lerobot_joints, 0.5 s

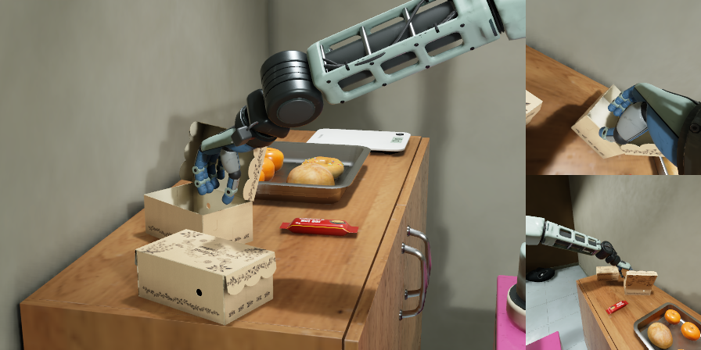R joints 85 -34 103 111 -6 30 58, 794 202 95, 14 -8 -99, 90 -41 16, 30, tips 13 18 104, 18 61 105, 3 61 105, -10 61 102, -23 63 92. Camera 405 1366 462, 25 -93 -27, -97 -26 -1
{"j1.pos": 84.8, "j2.pos": -33.9, "j3.pos": 102.6, "j4.pos": 110.8, "j5.pos": -6.4, "j6.pos": 30.4, "j7.pos": 58.4, "grip.pos": 37, "thumb_x.pos": 12.8, "thumb_y.pos": 18.1, "thumb_z.pos": 104.1, "index_x.pos": 17.6, "index_y.pos": 60.7, "index_z.pos": 105.2, "middle_x.pos": 3.4, "middle_y.pos": 60.7, "middle_z.pos": 105.0, "ring_x.pos": -10.5, "ring_y.pos": 61.2, "ring_z.pos": 102.3, "little_x.pos": -23.2, "little_y.pos": 62.8, "little_z.pos": 91.7}

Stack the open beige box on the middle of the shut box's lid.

{"j1.pos": 86.9, "j2.pos": -36.3, "j3.pos": 105.8, "j4.pos": 113.1, "j5.pos": -5.3, "j6.pos": 25.9, "j7.pos": 59.4, "grip.pos": 20, "thumb_x.pos": 12.9, "thumb_y.pos": 24.9, "thumb_z.pos": 104.1, "index_x.pos": 17.6, "index_y.pos": 52.3, "index_z.pos": 105.3, "middle_x.pos": 3.4, "middle_y.pos": 53.0, "middle_z.pos": 105.0, "ring_x.pos": -10.5, "ring_y.pos": 52.7, "ring_z.pos": 102.4, "little_x.pos": -23.3, "little_y.pos": 56.0, "little_z.pos": 91.8}
